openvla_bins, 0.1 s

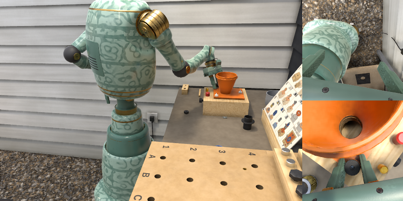R 392 -86 1592, 27 96 5, -83 26 -50, 29. L -241 -13 1762, 14 93 34, 57 -35 74, 110. Base. Camera 1395, -4 -92 -39

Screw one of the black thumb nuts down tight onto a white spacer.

130 127 131 127 128 128 67 128 128 128 128 128 128 255 128 128 128
